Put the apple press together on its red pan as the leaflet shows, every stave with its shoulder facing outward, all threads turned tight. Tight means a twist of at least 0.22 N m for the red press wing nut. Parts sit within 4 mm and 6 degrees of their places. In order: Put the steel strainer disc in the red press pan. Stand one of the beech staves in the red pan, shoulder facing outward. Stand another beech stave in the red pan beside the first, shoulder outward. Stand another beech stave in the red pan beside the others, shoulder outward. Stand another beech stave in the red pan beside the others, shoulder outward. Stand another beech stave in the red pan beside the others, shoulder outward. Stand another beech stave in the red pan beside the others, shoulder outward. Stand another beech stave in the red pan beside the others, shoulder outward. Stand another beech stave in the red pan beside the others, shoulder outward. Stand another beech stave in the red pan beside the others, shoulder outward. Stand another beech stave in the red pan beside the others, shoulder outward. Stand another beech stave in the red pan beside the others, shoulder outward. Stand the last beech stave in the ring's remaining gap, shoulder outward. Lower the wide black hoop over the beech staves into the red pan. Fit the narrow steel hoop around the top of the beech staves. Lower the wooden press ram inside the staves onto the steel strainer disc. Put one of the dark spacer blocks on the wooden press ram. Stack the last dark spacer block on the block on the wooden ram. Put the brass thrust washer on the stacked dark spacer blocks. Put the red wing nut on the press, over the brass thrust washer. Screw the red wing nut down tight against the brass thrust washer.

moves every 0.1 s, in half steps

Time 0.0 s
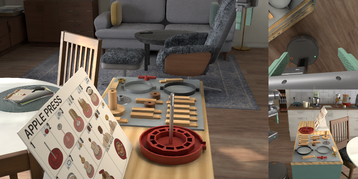C521 R613567601500600500559500580110e647479520

R500498498
B499504500
B495515500
B491530500
B487543500
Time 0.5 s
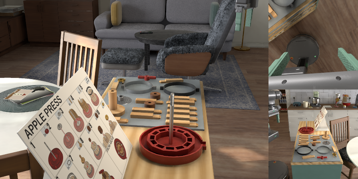C521 R610567593500600500560500580110e644479514

R499498492 B485551500
B484554499
B484553499
B485548500
B488538500
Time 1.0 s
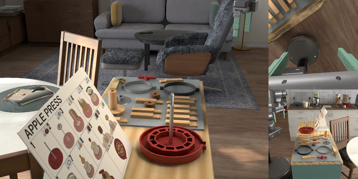C521 R601567566500600500560500580110e635480487

B492525500
B497511500
hold
hold
hold
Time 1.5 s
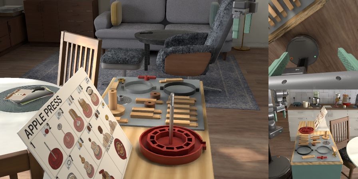C521 R599568562500600500560500580110e632480480

hold
R487502492500506502460
R472508489499512504460
R454514477493520507460
R437520464489528510500
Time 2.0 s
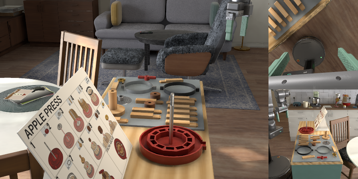C521 R592570558496600497569505573100e631480481

R420524449488538510500
R408526438484544511460
R404526435480546514466
R404526433480548514500
R403526431480548512500
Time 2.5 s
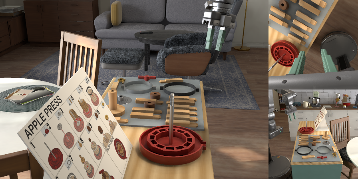C521 R567577542482597486591522536036e625481481

R401524431477546510500
R403522431477546510500
R405520431477548510500
R407520430477548510500
R406520433475548510500
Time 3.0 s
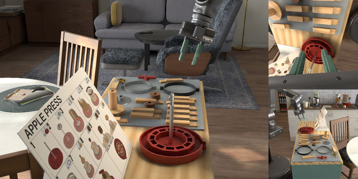C521 R540584524467591477594532489036e617482480

R407520432475546508500
R412518434475544508500
R425514440479540508500
R443510449481534505500
R461506462484524503500
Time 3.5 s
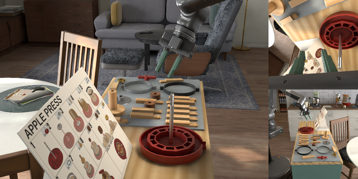C521 R520588508453584474581529450036e610484478

R478504475490514502500
R492500487494506503500
hold
R502498500
hold
R500500500500500500500
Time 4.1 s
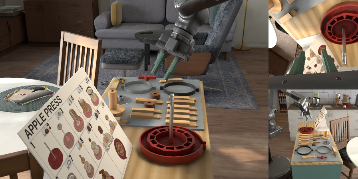C521 R518589506451583473579528445036e608485477

R493502509500502498500
R483504521498504498500
R472514541494506499500
R463522559489510498500
R458532576487512496500
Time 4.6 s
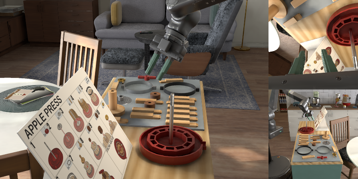C521 R512592514452583471577524440036e601489484

R458536586485514496500
R459538592486514498500
R459538594486514500500
R461540592486514500500
R461542592486514500500
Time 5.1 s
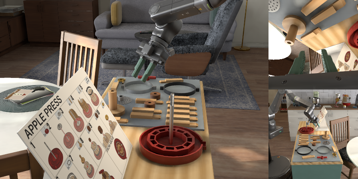C521 R500603539450579466569513429036e586505503

R463542591486514500500
R463544591488514502500
R463544591488516502500
R462544590486518502500
R466546585487518504500
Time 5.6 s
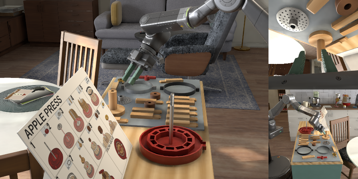C521 R489615564445575463558503419036e577529521

R470546572489516506500
R478540540493510505500
R489530510
R495514497
hold
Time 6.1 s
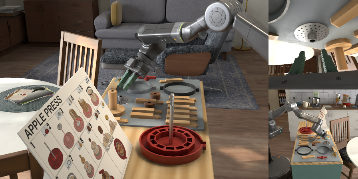C521 R484624574440571463552499414036e573543529

hold
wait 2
R502498498
R504496497
hold
R502496498
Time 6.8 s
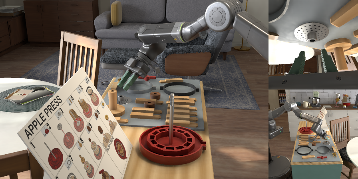C521 R484624574440571463552500414036e574543528

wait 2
R497510496
R495524495
R493536493
R493540493
R493536493
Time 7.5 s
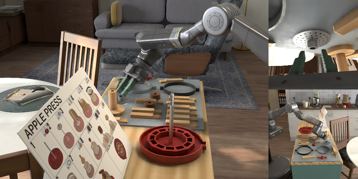C521 R483631573440571463552500414036e572547529

R495526495
R499514496
hold
R502498498
hold
R502498498500502500464
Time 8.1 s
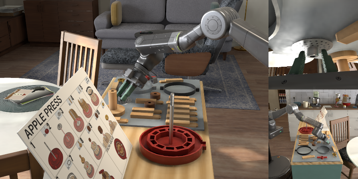C521 R482635572440571463552500414036e571550529

hold
hold
hold
hold
hold
R500496498
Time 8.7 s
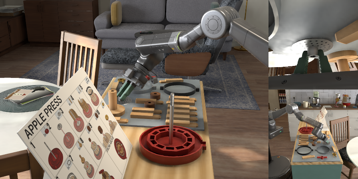C521 R482635572439571464551500414022e571549529

R500484500
R503466495500498500500
R515446479502490498500
R530434459501480496500
R540430438501472496500
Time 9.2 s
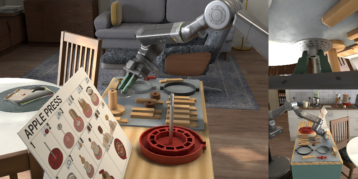C521 R486624567444572459559499419022e573541526

R548436421499466496500
R550442410497462496500
R549444407497460496500
R549444405498462498500
R546444403498464500500
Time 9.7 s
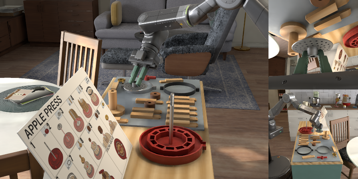C521 R499608543463573442582497443022e577524516

R545444405496466501500
R541444406496466501500
R541446406496466501500
R543446404496466501500
R543448404498466500500
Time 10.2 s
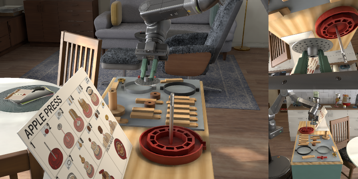C521 R510594517482571432596497471022e582509503

R542452402498464500500
R544456401498464500500
R544462401498462502500
R545472403498462502500
R543482406500462502500
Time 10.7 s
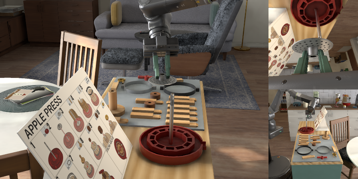C521 R521585491504570429600499505022e587499488

R540492412500462502500
R536502425500466502500
R521514456500480502500
R510520484
R504514497
